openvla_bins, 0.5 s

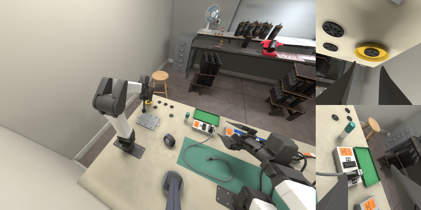R 330 120 527, -24 -38 89, 40 -88 -26, 75. L -80 -38 843, 15 7 99, -97 -16 17, 43. Camera 1445, 0 -68 -74

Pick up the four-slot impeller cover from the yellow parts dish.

128 128 128 128 128 128 255 129 135 157 125 126 130 147
